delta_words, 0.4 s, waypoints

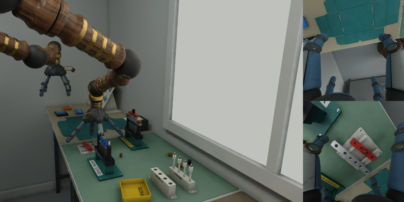R -277 475 1208, 0 100 0, -47 0 88, 195, tips 0 -107 179, 146 0 157, 0 107 179, -144 0 159. L -611 281 1530, 0 100 0, 88 0 -48, 195, tips 0 110 179, 110 0 179, 0 -110 179, -110 0 179. Camera 520, 1 20 98, 100 -4 0

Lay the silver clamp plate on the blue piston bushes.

R right 1 down 21 tipaway 0t500500500i499500501m500500500r498500498 L right 0 tipaway 0
